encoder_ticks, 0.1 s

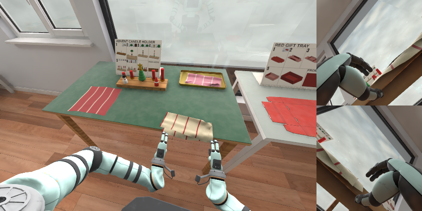R joints 14 32 -55 92 -76 -70 142, 473 -150 -1, 91 5 -42, 42 2 91, 44, tips 12 11 105, 18 68 105, 3 68 105. L joints 41 27 -92 88 -26 -119 158, 460 88 -2, 90 5 -42, -42 -2 -91, 44, tips 12 -11 105, 17 -67 105, 3 -68 105. Torso joints 223. Base. Head 15 38. Camera 153 22 588, 66 21 -72, 26 -97 -4
2209,2409,1425,3097,1187,1251,3662,44,12,11,105,18,68,105,3,68,105,2517,2360,998,3055,1750,698,3840,44,12,-11,105,17,-67,105,3,-68,105,223,0,0,2048,2219,2480

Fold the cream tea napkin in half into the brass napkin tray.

2220,2405,1429,3083,1189,1258,3666,44,12,11,105,18,67,105,3,68,105,2524,2361,1000,3048,1751,709,3840,44,12,-11,105,17,-67,105,3,-68,105,223,0,0,2048,2221,2480
